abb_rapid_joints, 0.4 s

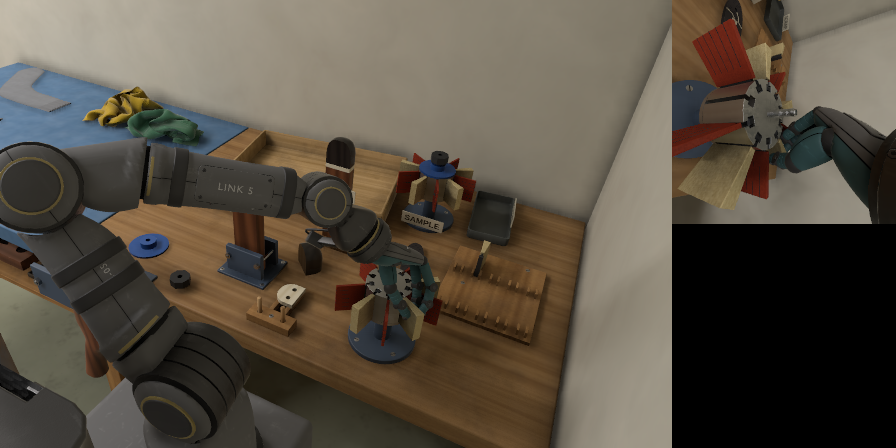R joints 82 -47 54 141 14 31 -10, 319 -175 115, -26 -41 -87, 82 -57 3, 7, tips 12 28 105, 17 47 106, 3 49 106. Torso joints 441. Base. Camera -220 -282 636, 75 32 -58, 44 -90 6
MoveAbsJ [82.4,-46.5,53.5,140.7,13.5,31.4,-9.8], vmax, fine, tool0;
g_MoveTo 7.0;
Set_thumb [11.9,28.3,104.7];
Set_index [17.4,47.2,105.9];
Set_middle [3.2,48.7,106.1];
Set_torso [440.6];
Set_base [0.0,0.0,0.0];

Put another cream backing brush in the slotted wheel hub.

MoveAbsJ [93.9,-41.1,59.2,125.5,13.6,40.9,-1.9], vmax, fine, tool0;
g_MoveTo 17.1;
Set_thumb [11.7,21.9,103.9];
Set_index [17.4,54.9,105.0];
Set_middle [3.2,55.5,105.3];
Set_base [-0.1,0.0,0.0];
